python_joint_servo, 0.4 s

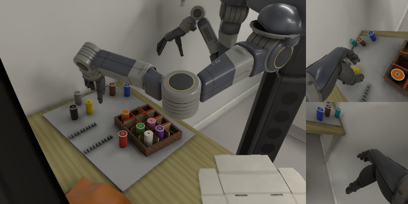R joints 95 9 -54 137 31 -108 -20, 325 -316 112, 0 0 -100, 100 0 0, 96, tips 15 -12 123, 21 106 124, 4 106 125, -13 107 122, -28 104 102. L joints 31 79 -82 58 107 -69 -57, 592 111 111, -1 0 -100, -20 98 0, 40, tips 15 -19 124, 24 -74 126, 7 -74 126, -9 -40 66, -21 -39 59. Torso joints 571. Base. Camera 384 872 627, 1 -82 -57, -100 -5 5
right.servo_j([1.660, 0.156, -0.950, 2.386, 0.543, -1.880, -0.353])
right.gripper.move(0.096)
right.move_thumb(0.015, -0.012, 0.123)
right.move_index(0.021, 0.106, 0.124)
right.move_middle(0.004, 0.106, 0.125)
right.move_ring(-0.013, 0.107, 0.122)
right.move_little(-0.028, 0.104, 0.102)
left.servo_j([0.533, 1.375, -1.426, 1.013, 1.859, -1.210, -0.997])
left.gripper.move(0.040)
left.move_thumb(0.015, -0.019, 0.124)
left.move_index(0.024, -0.074, 0.126)
left.move_middle(0.007, -0.074, 0.126)
left.move_ring(-0.009, -0.040, 0.066)
left.move_little(-0.021, -0.039, 0.059)
torso.move(0.571)
base.move(0.000, 0.000, 0.000)

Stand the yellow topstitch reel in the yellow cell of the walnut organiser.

right.servo_j([1.664, 0.147, -0.951, 2.388, 0.539, -1.880, -0.361])
left.servo_j([0.347, 1.373, -1.411, 0.719, 1.870, -1.152, -1.048])
left.move_ring(-0.010, -0.040, 0.066)
torso.move(0.572)
